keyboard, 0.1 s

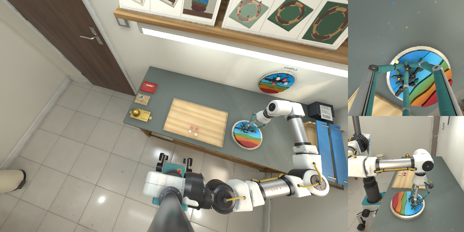R 568 909 273, 1 100 -5, -9 -5 -99, 19, tips 0 -14 198, 16 9 199, -13 8 199. Base. Camera 945, -1 93 36, 100 1 0

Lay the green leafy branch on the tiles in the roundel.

> z3 thumb 0 -1 1 index -1 0 0
